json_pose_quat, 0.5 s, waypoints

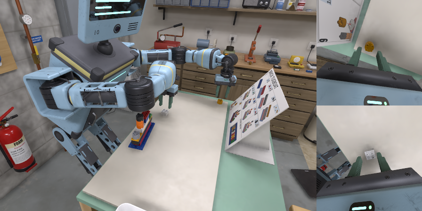R 387 110 68, 0 -1 -100, 99 -14 0, 44. L 659 354 70, 0 0 -100, -98 -19 0, 44. Base. Camera 648 -690 571, -30 80 -52, 93 37 3
{"right": {"position": [0.387, 0.110, 0.068], "rotation": [0.003, 0.755, 0.655, 0.000], "gripper": 0.044}, "left": {"position": [0.659, 0.354, 0.070], "rotation": [0.002, 0.773, -0.635, 0.000], "gripper": 0.044}, "base": [0.000, 0.000, 0.000]}

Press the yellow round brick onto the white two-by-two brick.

{"right": {"position": [0.389, 0.103, 0.029], "rotation": [0.003, 0.751, 0.661, -0.001]}, "left": {"position": [0.659, 0.353, 0.070]}}
